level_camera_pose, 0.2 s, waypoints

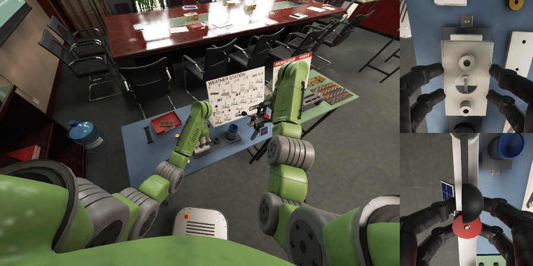R 341 535 457, 0 100 -1, -42 1 91, 16, tips 18 -15 145, 18 17 145, -18 17 145, -18 -16 145. L 6 681 415, 0 100 0, -41 0 91, 51, tips 18 33 146, 18 -34 146, -18 -34 146, -18 34 146. Base. Camera 808, 0 83 56, 100 0 0
R585634364500600499458501591016t500500500i500500500m500500500r500500500 L501670354500600500459500591051t500500500i500500500m500500500r500500500 B500500500

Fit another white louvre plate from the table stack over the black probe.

R585633364500600499458501591002t500538473i501447454m501448459r501551456 L501673354500600500459500591036t500485496i500523494m500523494r500477494
